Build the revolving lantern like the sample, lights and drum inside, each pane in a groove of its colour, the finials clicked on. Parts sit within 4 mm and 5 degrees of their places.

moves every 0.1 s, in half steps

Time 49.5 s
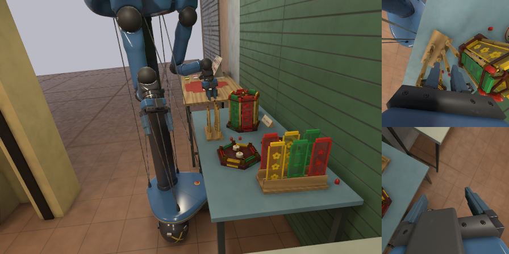C525 R460588435517585451426479437094e426574531 L522610590513599501592488538028e464562649

L454508498482472494500
L461528500480472495500
L469542500480472495500
L473550501481472497500
L477550500481474497500
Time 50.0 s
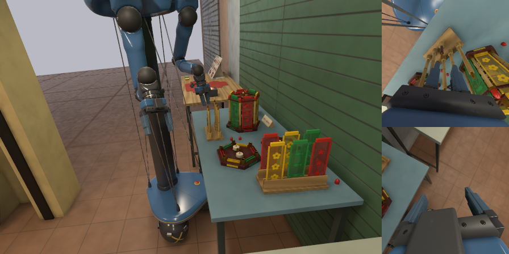C525 R460588435517585451426479436094e426574531 L513618590519598489580492560028e468552669

L482544501483478498500
L485538500485480498500
L490530501487484499500
L494520500492490500500
L496510499496494499500
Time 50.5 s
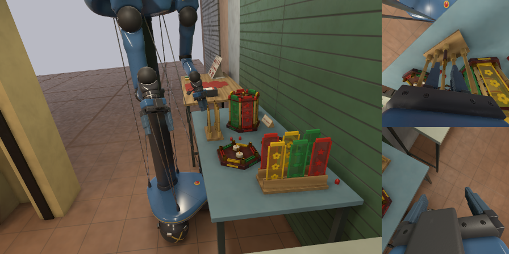C525 R460588435517585451426478436094e426574531 L510628590523595480568499573028e481548677

L498504501
hold
hold
hold
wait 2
L503516497
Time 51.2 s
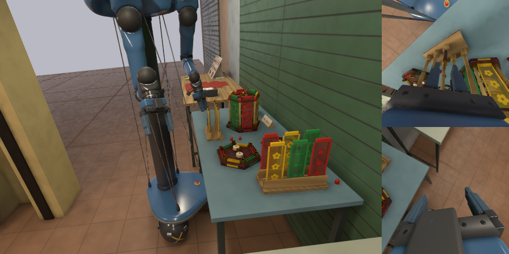C525 R460588435517585451426479436094e426574531 L510629590523595479568500574028e483548678

L506536492498498501500
L512554489
L515564486
L513558488
L512546489
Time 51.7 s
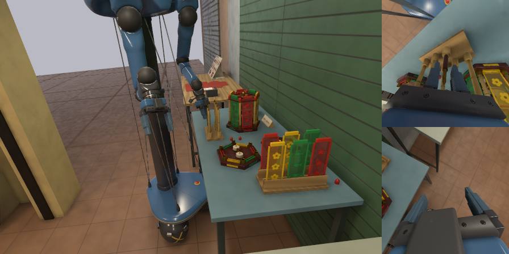C525 R460588435517585451426479436094e426574531 L513643588523595479567500574028e475554669

L508536492
L507526494
L504514499
hold
hold
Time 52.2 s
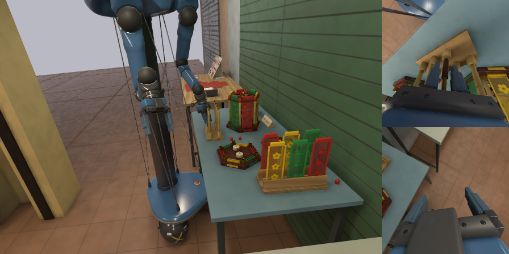C525 R460588435517585451426479436094e426574531 L514649586523595479567500574028e473556664

L500498500500500500472
hold
L500500500
hold
hold
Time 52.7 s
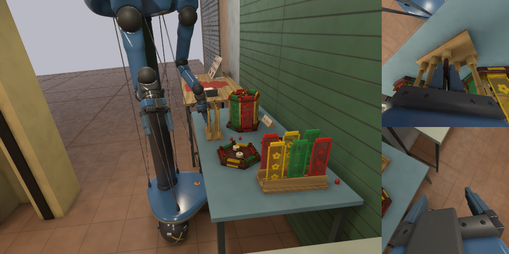C525 R460588435517585451426479436094e426574531 L514649586523595479567500574016e473556664

hold
hold
hold
L500480500
L500460500
L500450500
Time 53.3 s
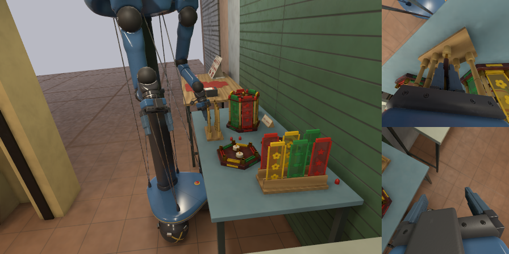C525 R460588435517585451426479436094e426574531 L514644586523595479567500574013e473555666

L501444502
L507434502
L513424503
L519414493498502499500
L524408479
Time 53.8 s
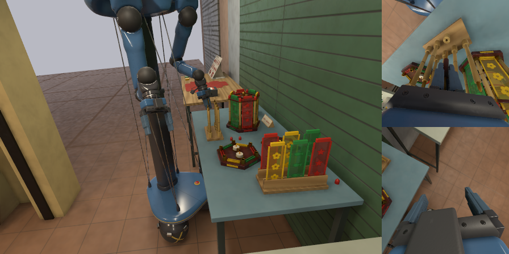C525 R460588435517585451426479437094e426574531 L518622586523595477568501574013e464552666

L527414460498502499500
L526424441496502499500
L523440424494502502500
L516458411495502503500
L511476402497504505500
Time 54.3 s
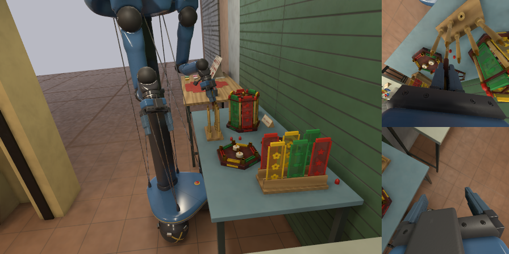C525 R460588435517585451426478437094e426574531 L523606569522594473569504572013e473562655

L508494399497506505500
L515514401497508505500
L523530407497508503500
L531538413498508501500
L538538416500510500500
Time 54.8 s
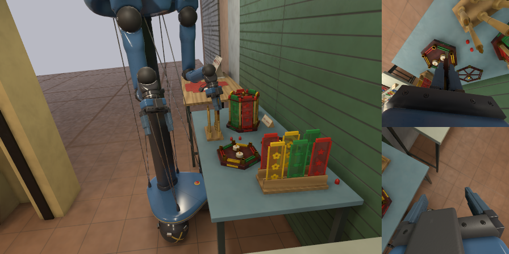C525 R460588435517585451426479437094e426574531 L530612540517594471574507567013e487572631

L542536417502508499500
L544534416501508498500
L545536418501508498500
L545540420503508497500
L548542421503508497500
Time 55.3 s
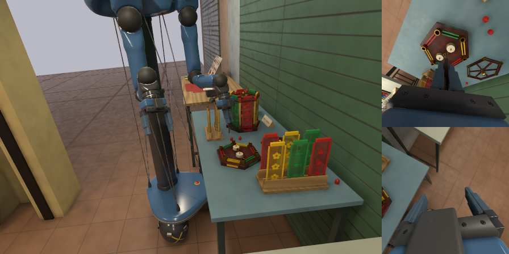C525 R460588435517585451426479437094e426574531 L542623516516595472579504561013e497574607

L547542426503508497500
L538542438505508495500
L528542456505508495500
L513542478
L503540495
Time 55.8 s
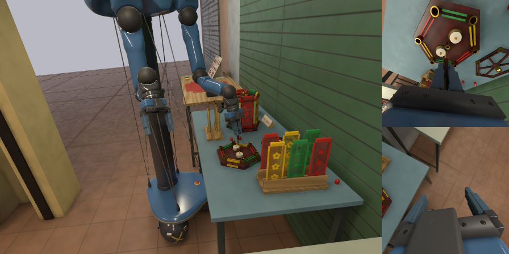C525 R460588434517585451426479436094e426574531 L550634504517595475583500556013e505570591

L499528504
L501514504
L501506502
hold
hold
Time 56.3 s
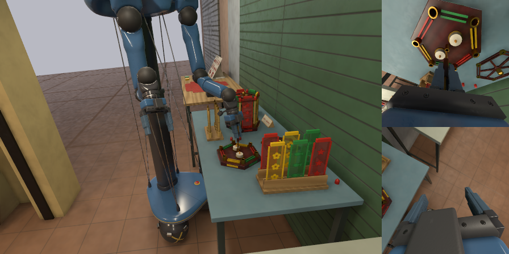C525 R460588435517585451426479436094e426574531 L550638504518595474583500556013e506570590

hold
hold
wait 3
L499498502
hold
hold
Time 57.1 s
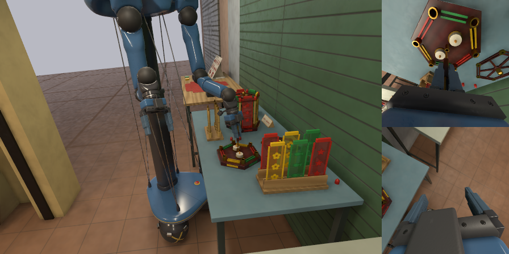C525 R460588435517585451426479436094e426574531 L550638504518595474583500556013e505570591

L500500500
hold
L500500500
L500504500
L500508500
L500508500
L501510502
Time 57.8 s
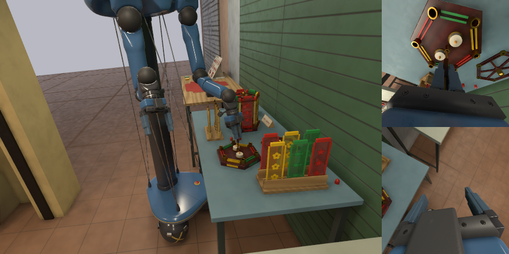C525 R460588435517585451426479436094e426574531 L550639504518595474583500556013e506570590

L501510502
L500510500
L500512500
L500510500
L500510500
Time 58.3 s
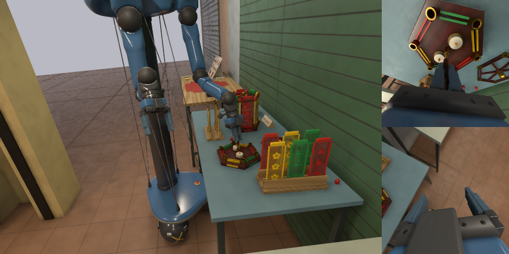C525 R460588435517585451426479436094e426574531 L550643504518595474583500556013e506570590

L500510500
L498510501
L498510501
L500510500
L500510500
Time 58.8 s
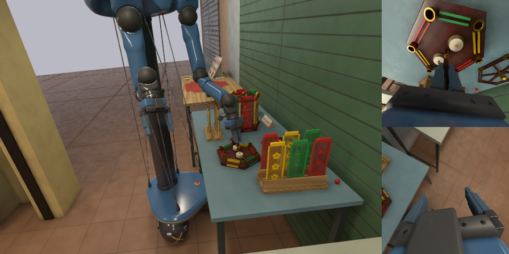C525 R460588435517585451426479436094e426574531 L550646504518595474583500556013e506569589

L499510502
L499508502
hold
hold
L500502500501500502515
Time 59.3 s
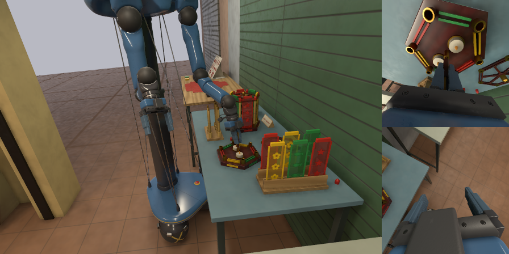C525 R460588435517585451426479436094e426574531 L550647504518595474583500556013e506569589

hold
hold
hold
hold
hold
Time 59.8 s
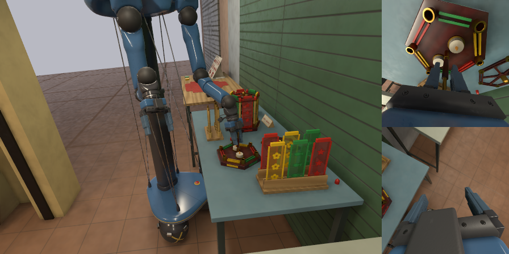C525 R460588434517585451426479436094e426574531 L550648504517595474583500556028e507569588

hold
hold
L495480505
L492462510
L491452515
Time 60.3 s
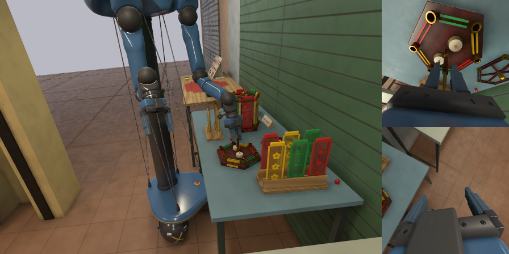C525 R460588434517585451426479436094e426574531 L549642506517595474583500556028e505570591

L491448515
L491448515
L491448515500500500504
L499452521502500501500
L510460530503500503500
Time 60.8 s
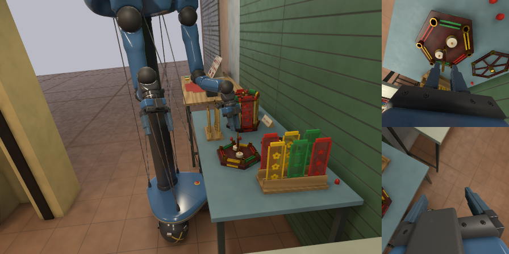C525 R460588435517585451426479436094e426574531 L547629510517595475583500556028e503572597

L533476547505500505500
L556488564506500507500
L567494575506498507500
L570496579505498505500
L570494577505498503500
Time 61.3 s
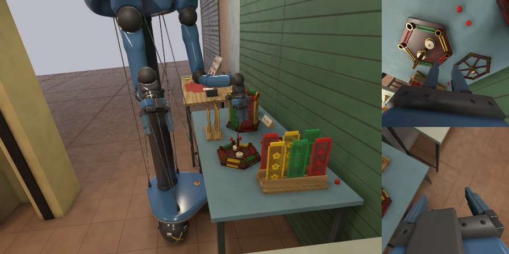C525 R460588435517585451426479436094e426574531 L562625528512597479582502557032e505572602

L568494577505498503500
L568496577505498503500
L569494575505498503500
L570494577505498503500
L570496577505498503500
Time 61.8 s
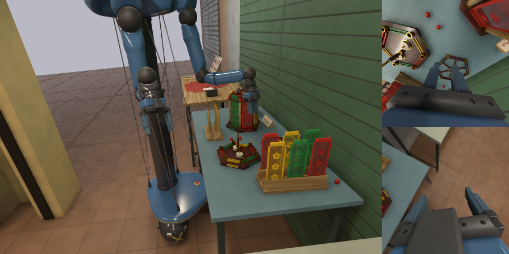C525 R460588435517585451426479436094e426574531 L581624549509598483581503558032e510572604

L570494577505498503500
L570494577505500503500
L568492577505500503500
L568492577505498503500
L566494580505498503500
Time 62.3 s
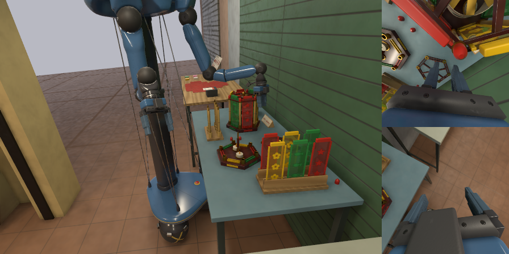C525 R460588435517585451426479436094e426574531 L600622571505599487581504559032e522569605

L563494583505498503500
L558494586505498503500
L552494588505498503500
L545498592505500503500
L538502596504500501500
